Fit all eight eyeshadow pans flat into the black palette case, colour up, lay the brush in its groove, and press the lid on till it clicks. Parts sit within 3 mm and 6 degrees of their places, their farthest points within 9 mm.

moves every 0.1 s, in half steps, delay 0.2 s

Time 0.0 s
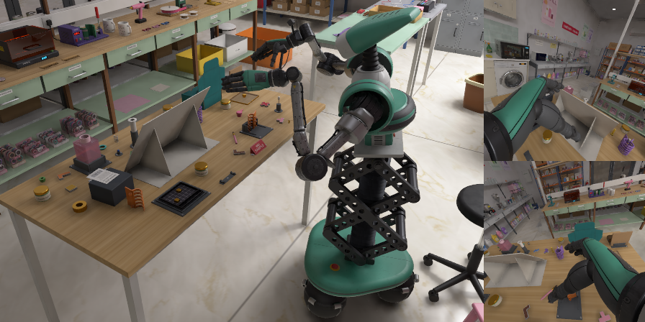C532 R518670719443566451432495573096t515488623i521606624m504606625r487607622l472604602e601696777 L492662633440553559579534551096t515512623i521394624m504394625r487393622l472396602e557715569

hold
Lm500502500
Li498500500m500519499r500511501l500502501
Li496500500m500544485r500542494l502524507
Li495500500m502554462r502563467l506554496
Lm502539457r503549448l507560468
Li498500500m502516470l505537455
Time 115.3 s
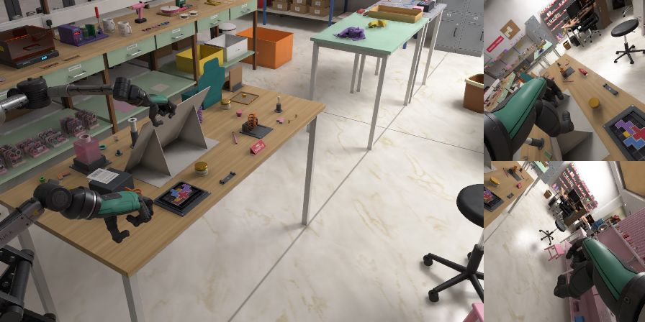C532 R441670437533594505569473567024t516520606i517574608m506543574r490540566l478539560e356650355 L425686608522596515434526429015t517475606i517432608m507457574r490460566l479461560e314658598

L409490583515530509500
L411524584512530514500
L411548584512528519500
L412570583509528524500
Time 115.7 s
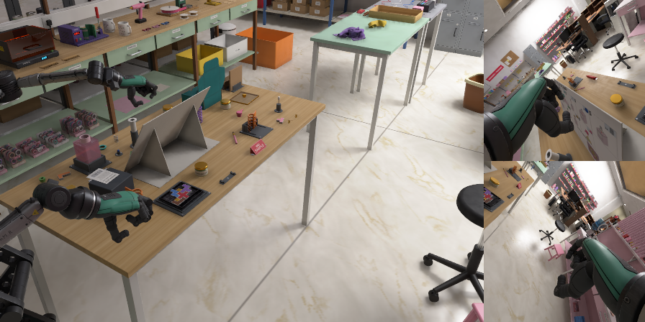C532 R441670437533594505568472567024t516520606i517574608m506543574r490540566l478539560e355650355 L406677626527594523420535451015t517475606i517432608m507457574r490460566l479461560e289653601

L415580580508528530500
L428586571504524533500
L440586558501520533500
L461588538500514528500
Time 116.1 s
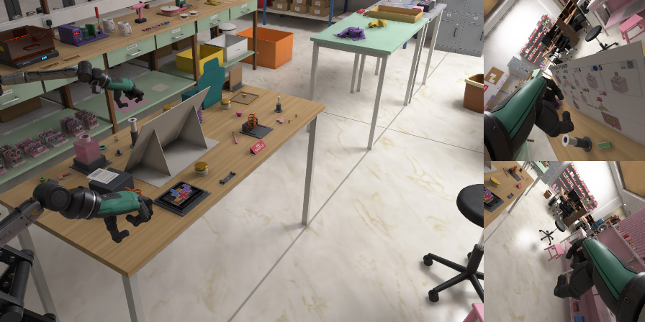C532 R441670437533594505568472567024t516520606i517574608m506543574r490540566l478539560e356650355 L387690643516595525407523471015t517475606i517432608m507457574r490460566l479461560e276650599

L481586521498506522500
L493586508498502515500
L497586501500500507500
L499586497
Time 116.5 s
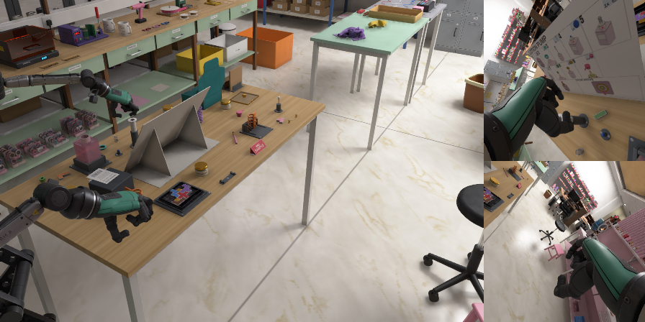C532 R441670437533594505568472567024t516520606i517574608m506543574r490540566l478539560e356650355 L377709653499597524402504480015t517475606i517432608m507457574r490460566l479461560e280652600

L499586497
L500586500500500500500
L500584500
L500578500
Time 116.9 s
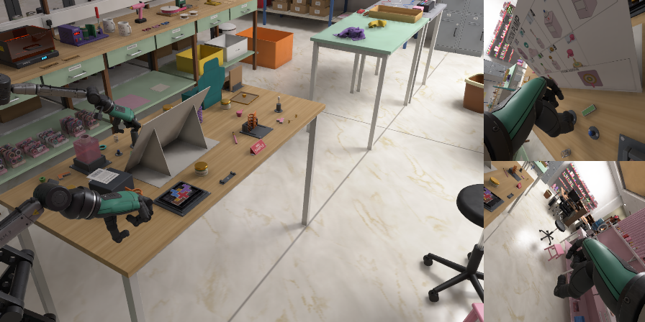C532 R441670437533594505568472567024t516520606i517574608m506543574r490540566l478539560e356650355 L377728652495597524402500480015t517475606i517432608m507457574r490460566l479461560e284656600

L500568500
L498548499
L498530499e516502500
L500514500e507502500
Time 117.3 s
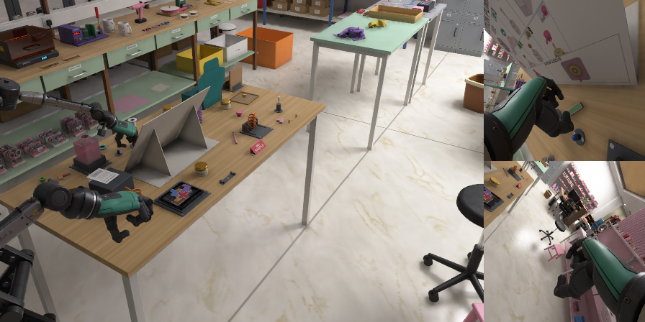C532 R441670437533594505568472567024t516520606i517574608m506543574r490540566l478539560e356650355 L377744653495597524402500480015t517475606i517432608m507457574r490460566l479461560e290661601

L502504501e504500500
hold
hold
hold
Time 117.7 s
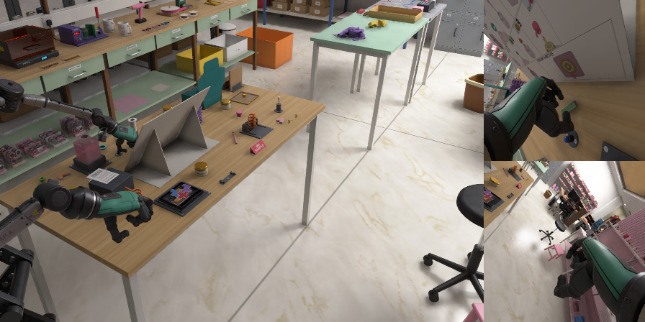C532 R441670437533594505569473567024t516520606i517574608m506543574r490540566l478539560e356650355 L376749652495597524402500481015t517475606i517432608m507457574r490460566l479461560e292662601

L500504500
L502508504500502500500
L502516504500504500500
L502524504500504500500
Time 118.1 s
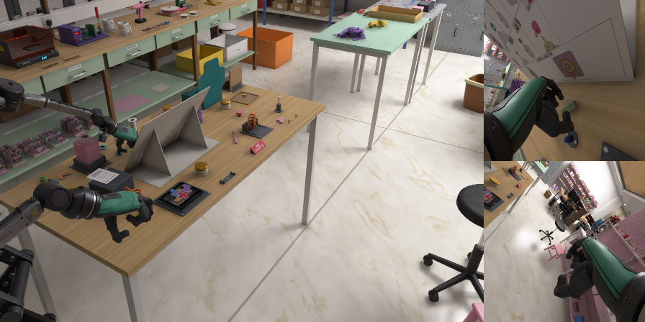C532 R441670437533594505568472567024t516520606i517574608m506543574r490540566l478539560e356650355 L377749653495597524402500480015t517475606i517432608m507457574r490460566l479461560e292662601

L501528503
L501528503
L499518502
L500512500
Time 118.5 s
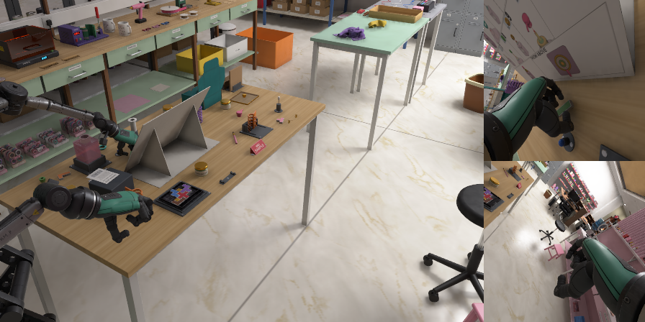C532 R441670437533594505568472567024t516520606i517574608m506543574r490540566l478539560e356650355 L377754653496597524401500483015t517475606i517432608m507457574r490460566l479461560e295664600

Li500499501
hold
hold
L498504499499502502500
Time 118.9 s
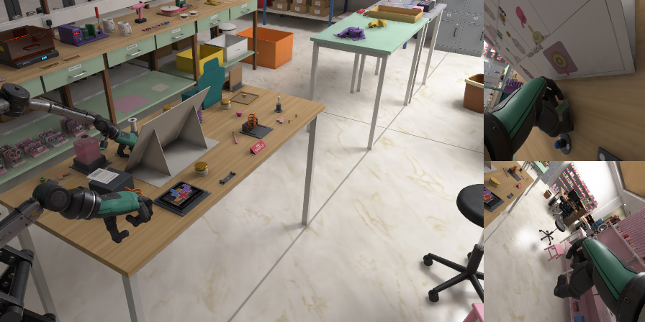C532 R441670437533594505568472567024t516520606i517574608m506543574r490540566l478539560e356650355 L378756654497597524402501482015t517475606i517432607m507457574r490460566l479461560e296666600

L497498501t501497500i500501501
L497498501t501495500i500504501
hold
Lt500497500i500505500
Li501505500
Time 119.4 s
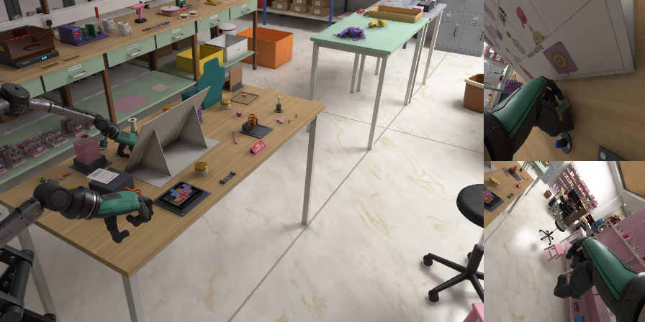C532 R441670437533594505569472567024t516520606i517574608m506543574r490540566l478539560e356650355 L377756654496597524401500483012t517472606i517434607m507457574r490460566l479461560e296665600

Lt500498500i501505500
Lt500498500i500505500
Lt500501500i499500500
Lt500498499i500502499m500500499r500500499l500500499
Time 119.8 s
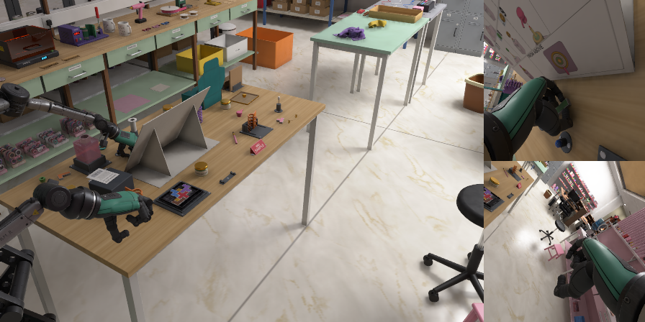C532 R441670437533594505568472567024t516520606i517574608m506543574r490540566l478539560e356650355 L377756654496597524401500483006t517469606i518439608m507457574r490460566l479461560e295665600

Lt501495497i501504497m500500497r500500497l501500497
Lt501493497i501506497
Li501506497m500500497r500500497l501499497
Lt500493497i501508497m500500497r500500497l501499497
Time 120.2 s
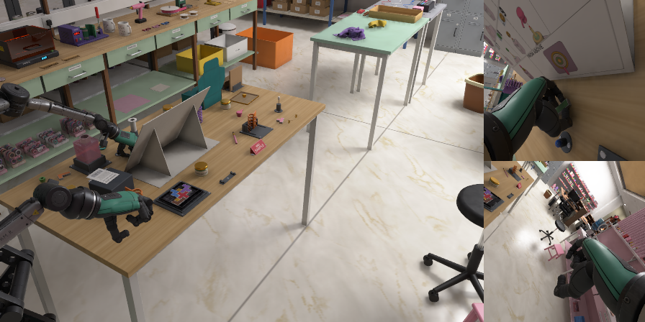C532 R441670437533594505568472567024t516520606i517574608m506543574r490540566l478539560e356650355 L377756654496597524401500483004t518468606i518440607m507457573r490460565l479461559e295665600

Lm500500497r500500497
Lt500496498i501506498m500500497r500500497l500500498
Lt500498499i501504499m500500497r500500497l500500498
L500498500m500500497r500499498
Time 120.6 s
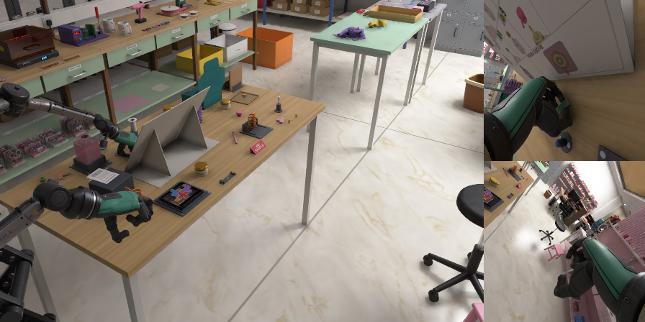C532 R441670437533594505568472567024t516520606i517574608m506543574r490540566l478539560e356650355 L377756654496597524401500483004t518467606i518440608m507457569r490460561l479460555e295665600

L500486500i501504498m500499498l500499499
L498470499r499498499
L497446494502502497500
L493426484502504492500
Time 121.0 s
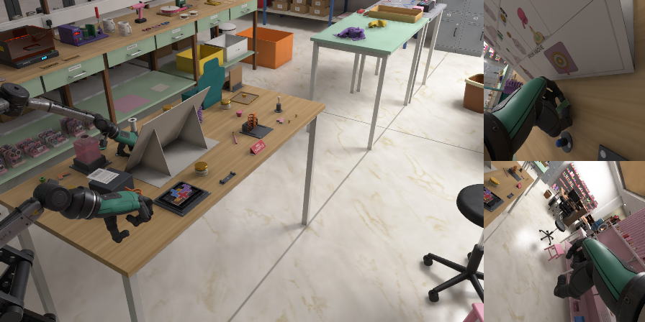C532 R441670437533594505569472567024t516520606i517574608m506543574r490540566l478539560e356650355 L377755654496597524401500483004t518468606i519440608m507456565r491459558l479460553e295665600

L486412461504510486500
L477410437504516481500t500497498i501505497
L471410408502520480500t500496498i501506497m500500499l500499499
L471410388501524482500t500495498r500499499
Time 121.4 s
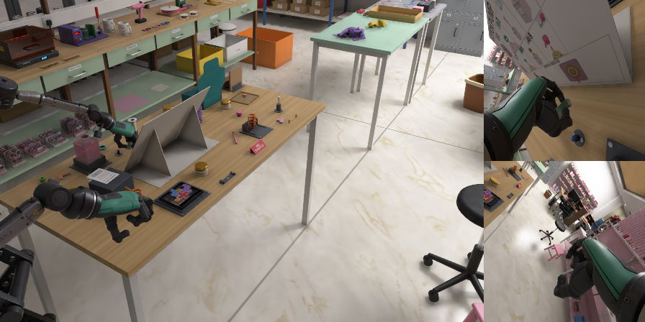C532 R441670437533594505569473567024t516520606i517574608m506543574r490540566l478539560e356650355 L376740650502597526401506487004t518468606i519440608m507456565r490458558l479459553e285657600

L478414376500526488500t500494497i501507496
L490420371500524493500i501508496m500499499r500499499l500500499
L507442370497524498500t500493497e463480480
L523466374496526500500r500500499e485498494
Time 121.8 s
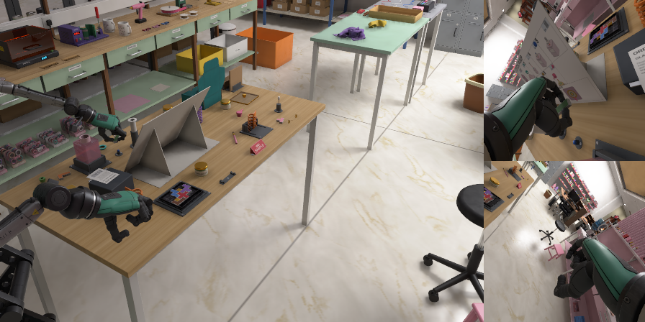C532 R441670437533594505568472567024t516520606i517574608m506543574r490540566l478539560e356650355 L371721628519595527402518503004t518467606i519440608m507456564r490457557l478458552e266645595

L544486382496526500500e519514511
L562498391496526500500e544526524
L582502404497524498500t500495497i501507496
L596508420498524499500t500497498i501505497
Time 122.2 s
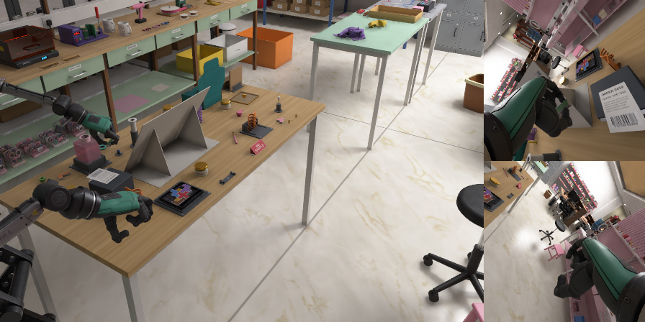C532 R441670437533594505568472567024t516520606i517574608m506543574r490540566l478539560e355649355 L375712602524595522404520520005t517467606i518440608m507455563r490457556l478458551e262643593

L608522436498524499500t500498499i501504498r500500501
L615540447500524500500i501505498m500501501l501500501
L618562461504522505500t500497498i501506497
L618578470508520510500t500496498
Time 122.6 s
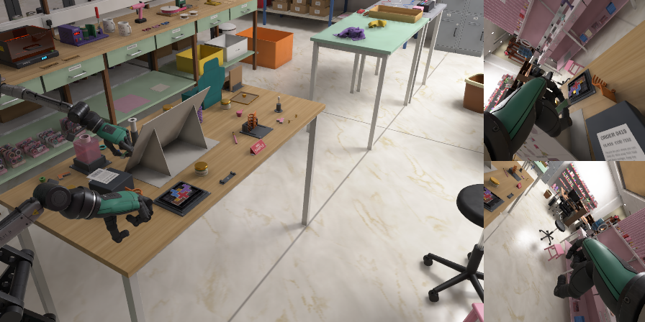C532 R441670437533594505568472567024t516520606i517574608m506543574r490540566l478539560e356650355 L395715584528595516409521537005t517467606i518440608m507455563r490457556l478458551e280653600

L604586478510518515500t500495497i501507496m500500499r500500499l500500499e630556477
L583586486511514516500t501494497i502508496
L552578494510508515500t501493497
L526572499508502514500
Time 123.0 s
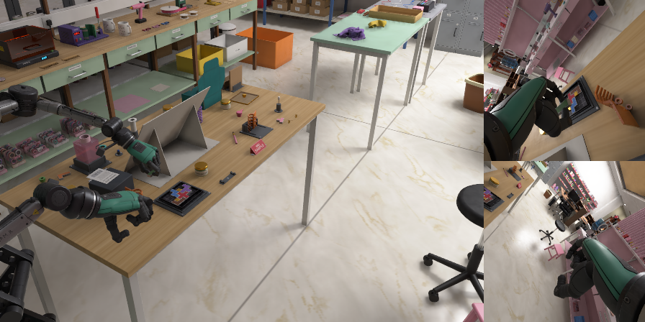C532 R441670437533594505569473567024t516520606i517574608m506543574r490540566l478539560e355650355 L419730577523596515415512551004t517467606i518440608m507456564r490457557l478459552e308667598

L508552502
L501532503503500502500
L498516503502500501500t500495497i500507496m500499500
L499508502t500497498i500505497
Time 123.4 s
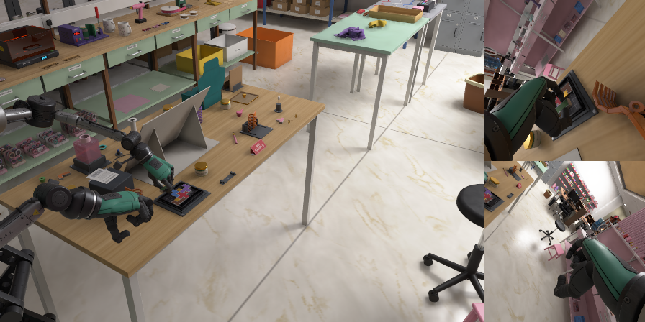C532 R441670437533594505569472567024t516520606i517574608m506543574r490540566l478539560e355650355 L427745576514597520416501554004t518467606i519441608m507455563r490457556l478459551e322673593

Lt500498499i500504498m500500501l500500501
Lr500500501l501500501
Lm500501502
Ll501500501
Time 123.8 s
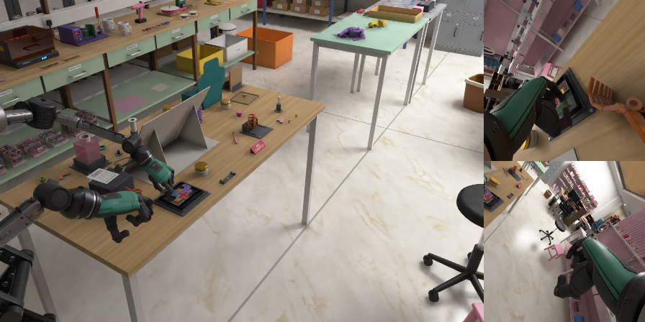C532 R441670437533594505568472567024t516520606i517574608m506543574r490540566l478539560e355650355 L427747577513597520416500554005t518467607i518440608m507455563r490457556l478459551e322674592

hold
L500504500500498496500
L498508499501498494500
L498512499500500496500
L500510500
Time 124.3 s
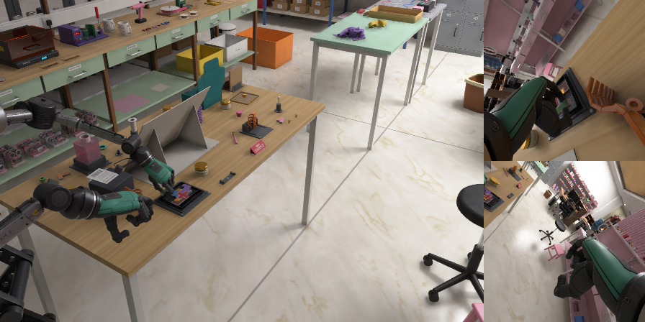C532 R441670437533594505569472567024t516520606i517574608m506543574r490540566l478539560e355650355 L427748577515597521416502554004t518468607i518440608m507456565r490457557l479459552e322674592

L500510500
L500510500
L500512500
L500512500
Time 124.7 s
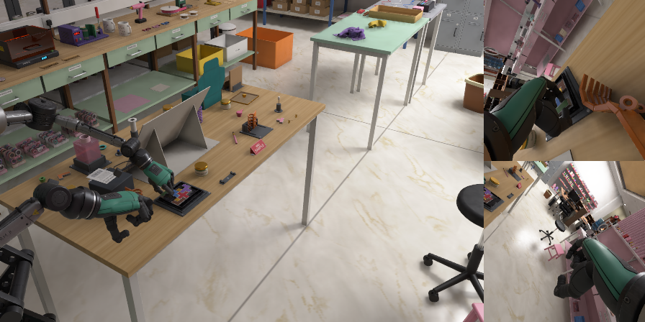C532 R441670437533594505568472567024t516520606i517574608m506543574r490540566l478539560e355650355 L427750577517596521416503554004t518468607i518440608m507456565r490457557l479459552e321675592

L500498500i501505497r500501501
L498498499500500500500
Lm500500499r500500499
L500500500l500500499
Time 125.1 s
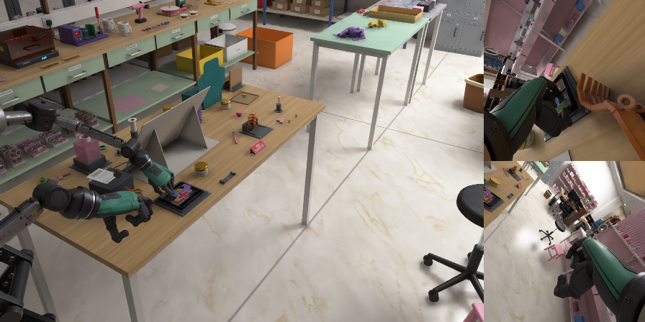C532 R441670437533594505568472567024t516520606i517574608m506543574r490540566l478539560e355650355 L427750577517596521416503554004t518468606i518440608m507456565r490458558l479459552e322676592

hold
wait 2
L500498500
L500494500l500500501
Lm500500501r500500501
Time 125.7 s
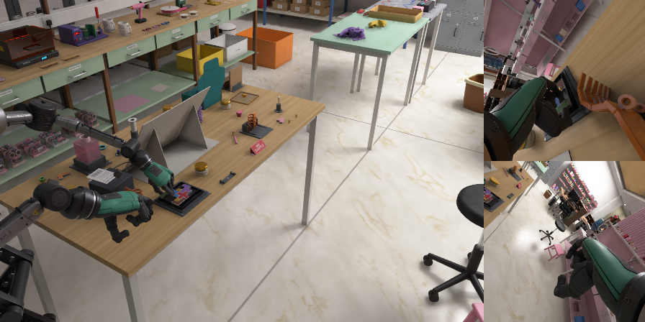C532 R441670437533594505569472567024t516520606i517574608m506543574r490540566l478539560e355650355 L427751577517596521416503554004t518468606i518440608m507456564r490458557l478459551e321676592

L501496503t499498499
L501500503500502500500
L499500502
L498504499
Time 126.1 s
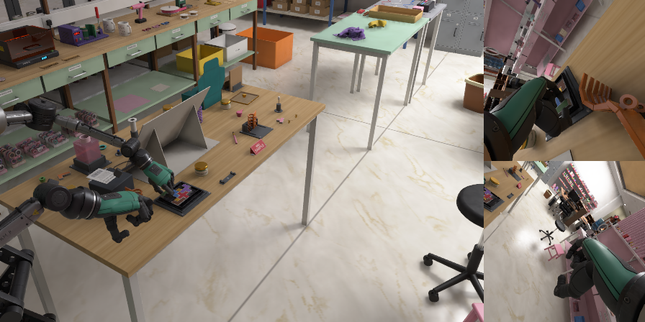C532 R441670437533594505568472567024t516520606i517574608m506543574r490540566l478539560e355650355 L427750577517596521416503554004t517468607i518440608m507456565r490458558l478459552e321676592

L500508500
L500510500
L500500500t500498499
Lt500497499i501506497m500500499
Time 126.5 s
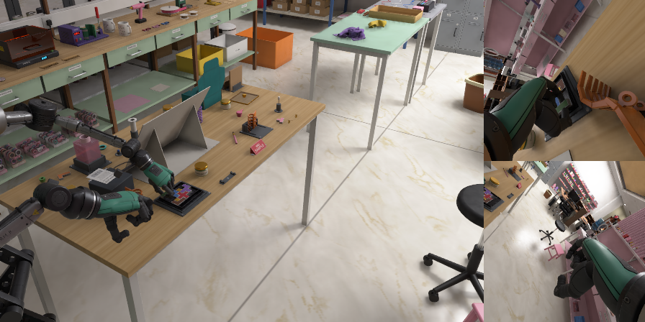C532 R441670437533594505568472567024t516520606i517574608m506543574r490540566l478539560e356650355 L427751577517596520416503555004t517467606i518440608m507456565r490458558l478459552e321676592

Lt501497499r499500499l501500499
Lm500499498
hold
hold
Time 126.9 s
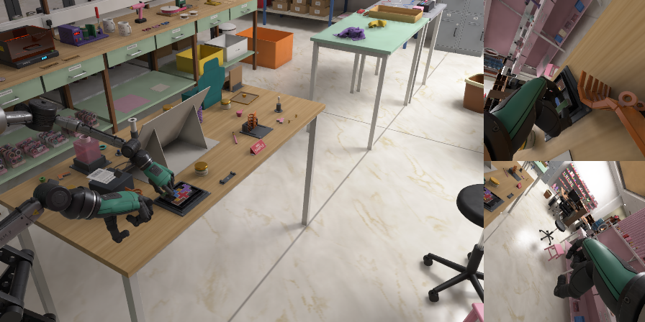C532 R441670437533594505568472567024t516520606i517574608m506543574r490540566l478539560e355650355 L427751577517596520416503555004t517467606i518440608m507456564r490458557l478459552e321676592

hold
L500498500
L500494500
L500494500500498500500r500499499l500499499
L498496499500496500500t500498499i501505498
L499498497500494500500m500500501r501500500l500500501
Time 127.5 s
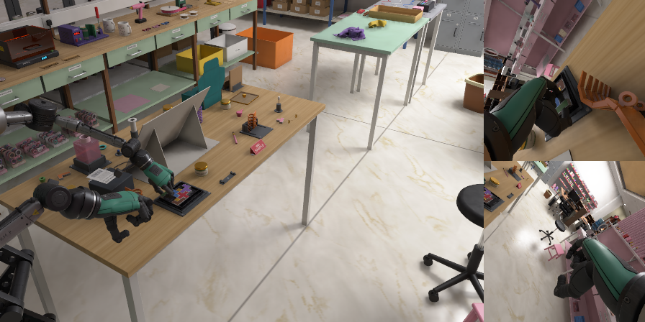C532 R441670437533594505569472567024t516520606i517574608m506543574r490540566l478539560e355650355 L427750577517596520416503555005t518468607i518440608m507455563r489458557l478459551e321676592

Lm500501502r500501501
L500502500
L498508499
L498512499
